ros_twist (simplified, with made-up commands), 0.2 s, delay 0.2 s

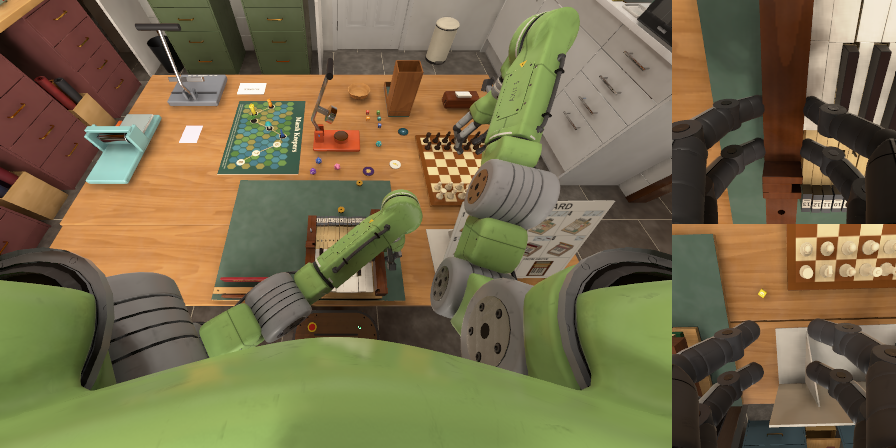R 581 -377 1103, 0 0 -100, 0 -100 0, 34, tips 18 -25 147, 18 25 147, -18 25 147, -18 -25 147. L 331 -136 907, -1 1 -100, 1 100 1, 24, tips 19 19 146, 18 -20 146, -18 -20 145, -18 19 146. Base. Head 0 63. Camera 97 -2 1568, 45 0 -89, 0 -100 0

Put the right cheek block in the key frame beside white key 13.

right_twist: {linear: {x: 0.000, y: 0.000, z: 0.000}, angular: {x: 0.00, y: 0.00, z: 0.00}}
right_gripper: {position: 0.034}
right_thumb: {thumb_x: 0.000, thumb_y: 0.000, thumb_z: 0.000}
right_index: {index_x: 0.000, index_y: 0.000, index_z: 0.000}
right_middle: {middle_x: 0.000, middle_y: 0.000, middle_z: 0.000}
right_ring: {ring_x: 0.000, ring_y: 0.000, ring_z: 0.000}
left_twist: {linear: {x: 0.001, y: -0.001, z: -0.028}, angular: {x: 0.00, y: 0.00, z: 0.00}}
left_gripper: {position: 0.009}
left_thumb: {thumb_x: 0.000, thumb_y: 0.000, thumb_z: 0.000}
left_index: {index_x: 0.000, index_y: 0.000, index_z: 0.000}
left_middle: {middle_x: 0.000, middle_y: 0.000, middle_z: 0.000}
left_ring: {ring_x: 0.000, ring_y: 0.000, ring_z: 0.000}
cmd_vel: {linear: {x: 0.000, y: 0.000}, angular: {z: 0.00}}
head: {pan: 0.00, tilt: 0.00}
